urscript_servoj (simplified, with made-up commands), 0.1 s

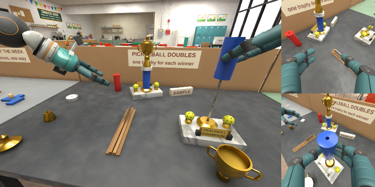R joints 39 33 3 120 58 -88 83, 519 -163 1010, 56 56 -61, 71 -71 -1, 31, tips 0 -24 145, 12 25 147, -12 23 146. L joints 44 67 -35 103 -97 41 -105, 563 216 916, 53 -57 -63, -74 -68 -1, 67, tips 0 43 145, 12 -42 147, -12 -41 147. Torso joints 468. Base. Head 9 26. Camera 198 14 1049, 89 14 -44, 16 -99 0
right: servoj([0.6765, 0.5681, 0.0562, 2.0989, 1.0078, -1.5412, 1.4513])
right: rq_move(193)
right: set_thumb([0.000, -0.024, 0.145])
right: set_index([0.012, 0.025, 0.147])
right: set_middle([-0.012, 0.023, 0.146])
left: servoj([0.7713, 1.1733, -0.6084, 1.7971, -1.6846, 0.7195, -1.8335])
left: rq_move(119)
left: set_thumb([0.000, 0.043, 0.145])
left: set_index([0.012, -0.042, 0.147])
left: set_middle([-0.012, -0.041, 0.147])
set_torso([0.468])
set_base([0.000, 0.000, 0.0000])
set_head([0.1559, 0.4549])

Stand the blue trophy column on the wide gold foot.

right: servoj([0.6264, 0.5521, 0.0419, 2.0897, 0.9851, -1.4944, 1.4108])
right: rq_move(224)
right: set_thumb([0.000, -0.011, 0.141])
right: set_index([0.012, 0.012, 0.143])
right: set_middle([-0.012, 0.014, 0.143])
left: rq_move(118)
left: set_middle([-0.012, -0.042, 0.147])
set_head([0.1576, 0.4530])
